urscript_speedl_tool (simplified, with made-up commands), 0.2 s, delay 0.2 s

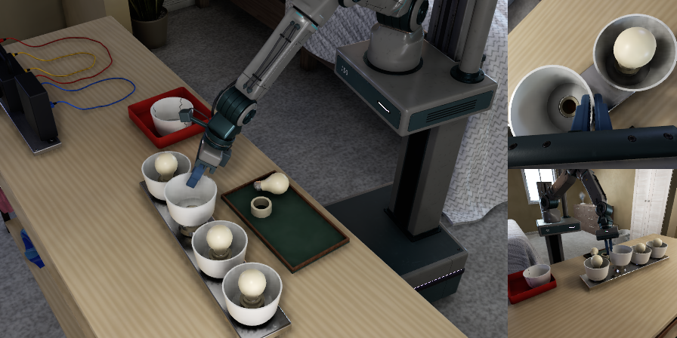R -143 972 1087, -48 87 -10, 5 14 99, 6. Camera 1087, 0 65 76, 100 0 0

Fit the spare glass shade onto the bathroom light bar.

speedl(in_tool([-0.006, 0.002, 0.013, 0.00, 0.00, 0.00]), a=5)
rq_move(255)
